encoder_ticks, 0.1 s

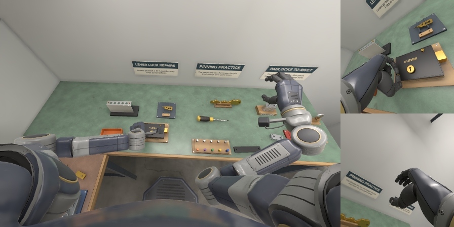R joints -38 17 89 123 50 -66 -53, 478 -357 355, 77 -4 -64, 64 -3 77, 50, tips 15 14 124, 21 79 126, 4 79 125, -12 80 122, -28 82 109. L joints 58 51 -132 103 0 -74 104, 391 174 36, 0 0 -100, -94 -34 0, 0, tips 18 -36 106, 21 -55 108, 6 -45 63, -10 -43 56, -22 -42 51. Torso joints 773. Base. Head 3 58. Camera 101 5 740, 53 3 -85, 5 -100 0
1618,2244,3062,3450,2612,1297,1443,50,15,14,124,21,79,126,4,79,125,-12,80,122,-28,82,109,2706,2629,552,3225,2045,1204,3228,0,18,-36,106,21,-55,108,6,-45,63,-10,-43,56,-22,-42,51,773,0,0,2048,2084,2708

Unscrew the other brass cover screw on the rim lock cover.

1623,2246,3057,3450,2611,1296,1444,50,15,14,124,21,80,126,4,79,125,-12,80,122,-27,82,109,2645,2472,709,3153,2031,971,3347,0,20,-42,103,20,-47,103,6,-45,63,-11,-43,56,-22,-42,51,772,0,0,2048,2084,2708
